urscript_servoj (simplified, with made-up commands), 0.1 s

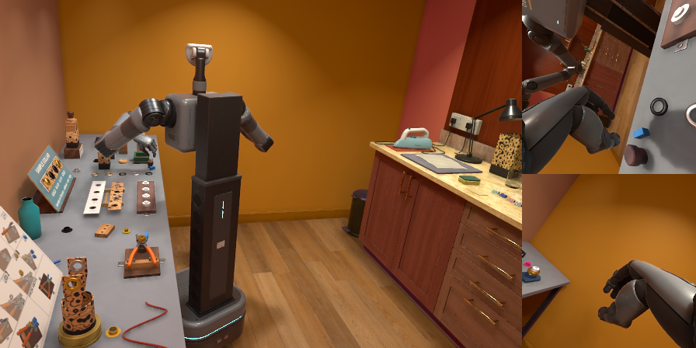R joints -13 44 13 137 16 -56 36, 527 -395 310, 57 -9 -82, 80 -14 58, 26, tips 16 25 124, 25 68 124, 6 68 124, -13 40 66. L joints 37 34 -37 95 101 -88 -106, 482 15 95, 10 -46 -88, 84 51 -17, 14, tips 17 -25 124, 25 -68 125, 6 -44 75, -13 -40 67. Torso joints 685. Base. Camera -1456 1045 809, 67 -66 -34, -68 -73 9
right: servoj([-0.2281, 0.7738, 0.2352, 2.3973, 0.2825, -0.9814, 0.6277])
right: rq_move(186)
right: set_thumb([0.016, 0.025, 0.124])
right: set_index([0.025, 0.068, 0.124])
right: set_middle([0.006, 0.068, 0.124])
right: set_ring([-0.013, 0.040, 0.066])
left: servoj([0.6426, 0.5847, -0.6405, 1.6530, 1.7584, -1.5321, -1.8430])
left: rq_move(217)
left: set_thumb([0.017, -0.025, 0.124])
left: set_index([0.025, -0.068, 0.125])
left: set_middle([0.006, -0.044, 0.075])
left: set_ring([-0.013, -0.040, 0.067])
set_torso([0.685])
set_base([0.000, 0.000, 0.0000])

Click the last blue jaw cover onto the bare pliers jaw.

right: rq_move(187)
right: set_thumb([0.016, 0.026, 0.124])
right: set_index([0.026, 0.068, 0.124])
left: servoj([0.6253, 0.5815, -0.6447, 1.6391, 1.7505, -1.5209, -1.8703])
left: rq_move(215)
left: set_thumb([0.017, -0.024, 0.124])
left: set_index([0.026, -0.068, 0.125])
left: set_middle([0.006, -0.044, 0.074])
set_base([0.000, 0.000, -0.0005])
